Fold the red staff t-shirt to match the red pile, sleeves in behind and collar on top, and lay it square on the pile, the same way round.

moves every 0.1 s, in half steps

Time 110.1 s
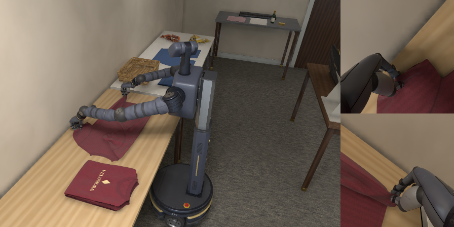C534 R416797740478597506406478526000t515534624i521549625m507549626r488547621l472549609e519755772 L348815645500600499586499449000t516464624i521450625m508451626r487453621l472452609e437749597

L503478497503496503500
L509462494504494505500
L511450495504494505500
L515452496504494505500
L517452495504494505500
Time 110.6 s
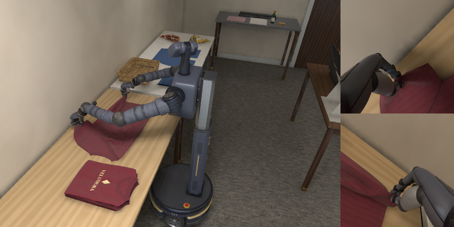C534 R416797740478597506406478526000t515534624i521549625m507549626r488547621l472549609e519755772 L350805644495600502588505454000t516464624i521450625m508451626r487453621l472452609e437749584

L521456492503494503500
L523456492503494503500
L528458490504494505500
L532460489504496505500e508490452
L534464487501496504500
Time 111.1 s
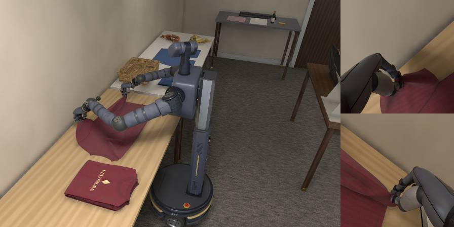C534 R416797740479597506406478526000t515534624i521549625m507549626r488547621l472549609e519755772 L357793642490599505590511459000t516464624i521450625m508451626r487453621l472452609e439747570

L536466486501494504500
L540470487503494503500
L542472487503494503500
L543474484501494504500
L545478484502496506500
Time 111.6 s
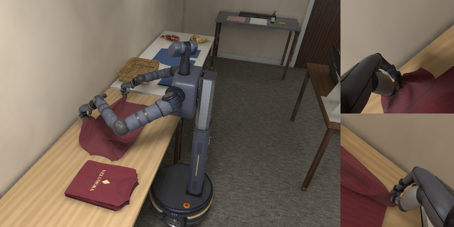C534 R416798740479597506406478526000t515534624i521549625m507549626r488547621l472549609e519755772 L368784638485599506592516464000t516463624i521450625m508451626r487453621l472452609e442747559

L548482485502496506500
L549484483501494504500
L534490489
L514498496
L502500499500500500500
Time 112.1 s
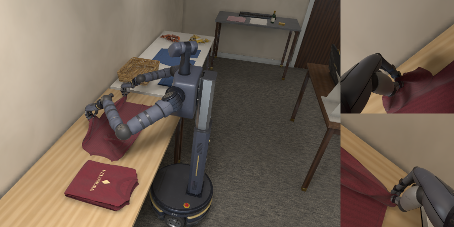C534 R416797740478597506406478526000t515534624i521549625m507549626r488547621l472549609e519755772 L377781635482598506593519468000t516463624i521450625m508451626r487453621l472452609e446747552

hold
hold
L500500500
hold
hold
hold
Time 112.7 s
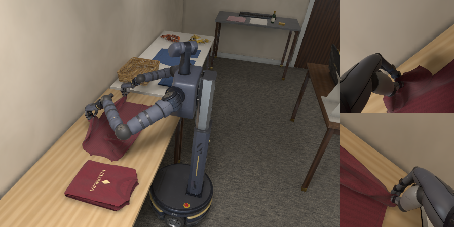C534 R416798740479597506406478526000t515534624i521549625m507549626r488547621l472549609e519755772 L377781635482598506593520468000t516463624i521450625m508451626r487453621l472452609e446747552

hold
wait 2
R511492495502500506500 L521490494501498502500e506492484
R521486492503500510500 L542482487503494503500e513492472
R529488492502500508500 L553486481504494505500e519498470
R531494492502500506500 L553496481502494506500
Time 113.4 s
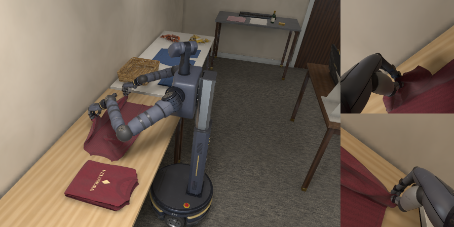C534 R420796739474596507407473526000t515534624i521549625m507549626r488547621l472549609e523754774 L385778632479597507593523471000t515463624i521450625m508451626r487453621l472452609e449746547

R529500492502500506500 L549504483502494506500
R527506493502500506500 L548510485501494504500
R528508495502500508500 L547512483501494504500
R527508493502500508500 L547512483502494506500
R527510493504500505500 L548516485502494506500
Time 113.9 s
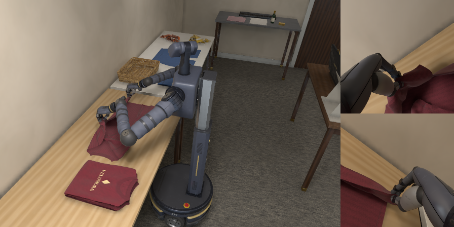C534 R427797737467594509409466525000t515534624i521549625m507549626r488547621l472549609e531754775 L398781628473596508593528477000t515463624i521450626m508451626r487453621l472452609e456749540

R525512493504500505500 L544522486501494504500
R523514494502500506500 L540526487501496504500
R521514494502500506500 L538528488499496504500e519508485
R521516494502500506500 L536530486499494504500e516508489
R522518496502500506500 L534532489502494506500
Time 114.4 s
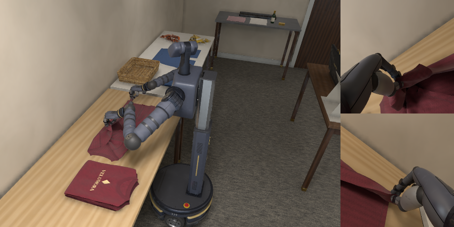C534 R433800735462592511411461525000t515535624i521549625m507549626r488547621l472549609e536755775 L409788624468594507593533482000t515463624i521450626m508450626r487453621l472452609e461752536

R518518497502500506500 L530536490502494506500
R515518496502500506500 L527536491501494504500
R514520496502500508500 L523538494501494504500
R512522497502498508500 L519540495500494506500
R510522497502500506500 L515542494500494506500
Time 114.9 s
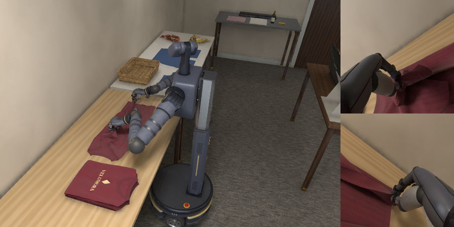C534 R437806734456589512414454523000t515535624i521549625m507549626r488547621l472549609e541757774 L416798622462593505592538487000t515463624i521450626m508450626r487453621l472452609e467758535

R510522497502500506500 L512544497502494506500
R506524498502500506500 L508544498502494506500
R504522501502500506500 L504540499499496504500e506518509
R502512501501500504500 L502524501501498502500e500508506
R500504500 L500508500
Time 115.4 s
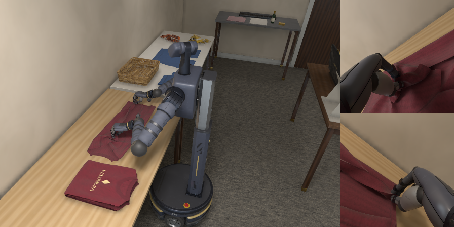C534 R439811734452587513417450523000t515535623i521549625m507549626r488547621l472549609e543760772 L418808621458591504590542491000t515463624i521450626m508450626r487453621l472452609e469763537

hold
R500500500
hold
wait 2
R498500501
hold
